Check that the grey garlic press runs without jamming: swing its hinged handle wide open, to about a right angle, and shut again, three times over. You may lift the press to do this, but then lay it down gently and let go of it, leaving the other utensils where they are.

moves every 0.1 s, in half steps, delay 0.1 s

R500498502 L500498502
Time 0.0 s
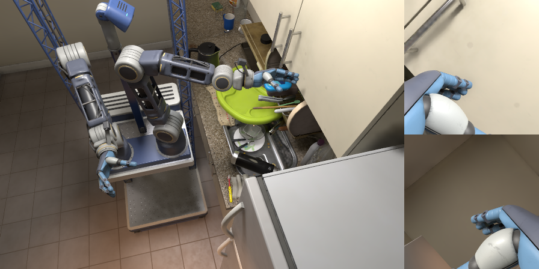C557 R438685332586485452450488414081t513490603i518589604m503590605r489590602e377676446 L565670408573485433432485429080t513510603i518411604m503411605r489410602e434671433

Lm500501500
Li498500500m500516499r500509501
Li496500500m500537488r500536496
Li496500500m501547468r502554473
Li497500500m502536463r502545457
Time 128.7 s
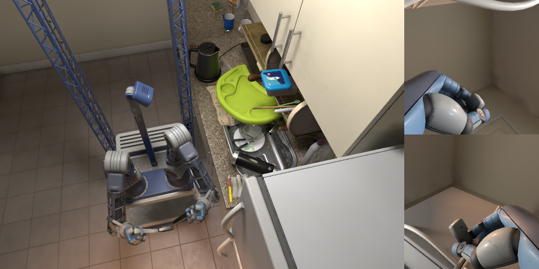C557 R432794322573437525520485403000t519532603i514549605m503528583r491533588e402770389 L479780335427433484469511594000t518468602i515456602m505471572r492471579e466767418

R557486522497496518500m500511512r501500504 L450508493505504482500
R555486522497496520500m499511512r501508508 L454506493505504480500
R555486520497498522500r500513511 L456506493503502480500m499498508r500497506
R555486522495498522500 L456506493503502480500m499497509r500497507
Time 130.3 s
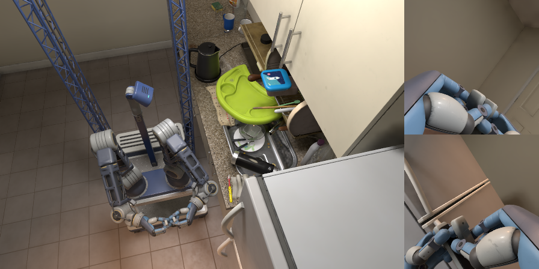C557 R460793329596503526527485405000t522533603i514548605m508528579r492526584e384766412 L462788330404497473473514595000t522466602i515457601m506472571r491472577e452766424

R512496507 L482500505m498492512r501494509
R500496502 L493498508497504508500r499491510
R498496500502500494500 L496498506r497490511
L496498504497500508500m502492512r496490511
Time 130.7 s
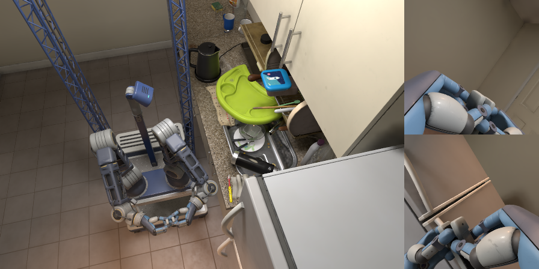C557 R460792329596504527527485405000t521532603i513548605m507529580r492527585e384766412 L462788330403498474474514595000t521466602i514456601m503472571r494472577e452766424

hold
hold
R502498502507502492500t494513496i502489496m498504485r500501483
R502498502511502489500t495518493i503482492m498505480r500505470
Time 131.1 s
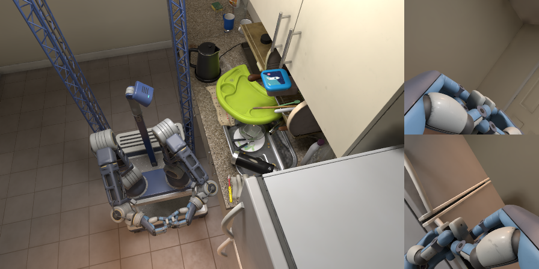C557 R460792329596504527527485405000t520532603i514548605m507530581r492528585e384766412 L462788330403498474474514596000t521466602i514455602m507471572r493470578e452766424

R502498502513502485500t497527487i505475486r500506473
R502500504513502485500t500528487i504475487r500505487 Lm497499507r500503503
R502500504513502487500m500500497r500501496 L500498502r500508499
R500500504511502489500t500526487m500500497r500500497 Lr500508499
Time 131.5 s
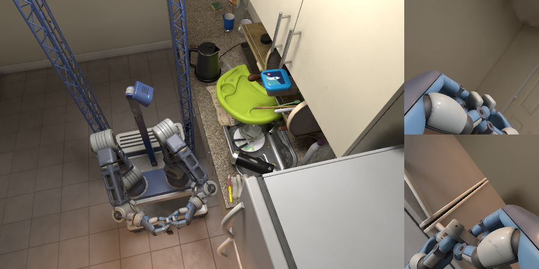C557 R460792329596494526525490404000t516532604i514548605m505535561r492533556e384766412 L461788330404496474474514595000t519466602i515456601m506470573r491465585e452766424

R500498502509502491500 Lt499469480m499496509r499508499
R500498500507500492500t501526487m500500497r500500498 Li506528479m500494511r500505501
R502498502504500494500 Lm501492512r501499505
Rm500500497r500500498
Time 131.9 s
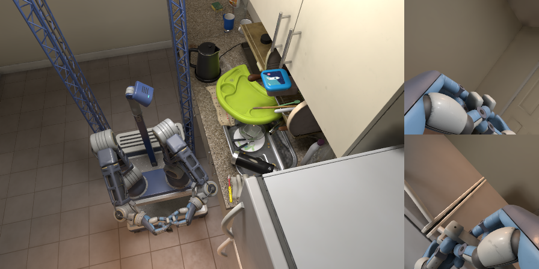C557 R460792329596486525524495403000t515532604i514547605m505535558r492533553e384766411 L462788330403496474474514595000t519467602i515457601m503472573r491475585e452766424

R500498502
Lm499497508r499490505
Rm500501498r500500498 Lt499476487i505523486m499498504r499493504
Lt499491496i501509496m500499502r500498501
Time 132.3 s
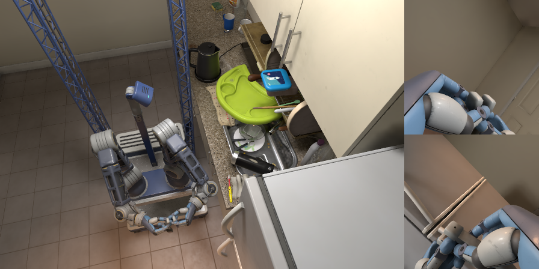C557 R460792329596485525524496403000t515532604i514547605m505535556r492534551e385766411 L462788330403496474474514595000t519467602i515457601m505472573r492474586e452766424

Lt500501500i500499500m500499501r500501501
Rm500501499r500501498 Lt500503500i500497501m500499501
R500498502500502500500 Lt500504500i500496501r500501500
Lt496513501i499486503m500496495r501501483
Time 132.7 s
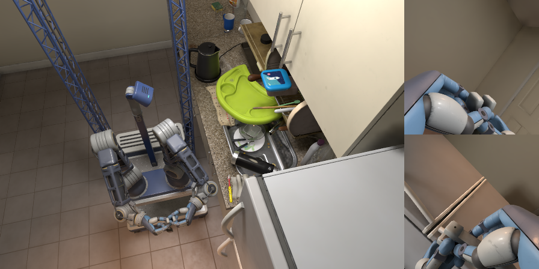C557 R460791329596485525524496403000t515532604i514547605m505536554r492534549e384766411 L462788330403495474474514595000t520469602i514455601m505471572r492474586e452766424

Rm500501499r500501498 Lt494515502i499481504m500495493r500495473
Lt494510502i498478504m500494491
Lm500497497
Li499500500m500498498r500496495
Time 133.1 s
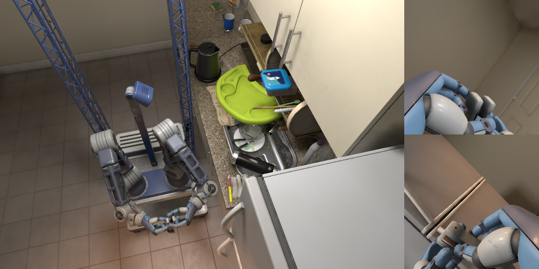C557 R460792329596485524524496403000t514532604i514548605m505537553r492536547e384766411 L461788330404495474474515595018t515482604i513437605m505466565r492471561e452766424

Li500505499m500499499
R500498502t504526487 Lt499500500r500498498
Li500503500m500499499r499499499
hold
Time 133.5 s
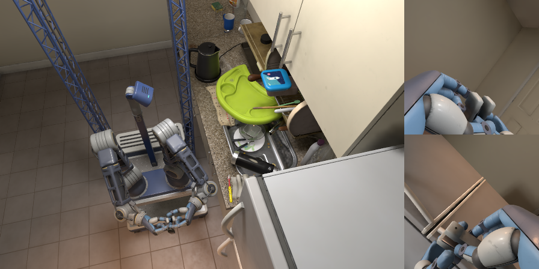C557 R460792329596485524524496403000t514532604i514548605m505538553r492536547e384766411 L461788330404495474474514595020t513483604i513437605m505464563r492467557e452766424

hold
hold
hold
L522498507
L543500515
